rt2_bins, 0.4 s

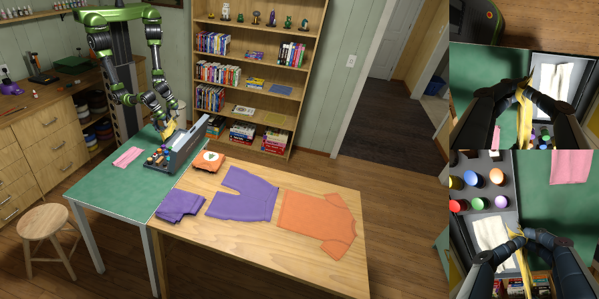R 616 -208 931, 0 0 -100, -94 -33 0, 0, tips 0 -5 142, 12 7 145, -12 7 145. L 560 -47 932, 0 0 -100, 94 33 0, 0, tips 0 4 142, 12 -8 145, -12 -7 145. Base. Camera 1856 -1167 1895, -48 66 -58, 78 62 6

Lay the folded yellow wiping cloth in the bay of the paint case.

0 159 139 127 128 128 128 255 128 128 128 128 128 128 128 128 128 159 140 127 128 128 128 255 128 128 128 128 128 128 128 128 128 128 128 128
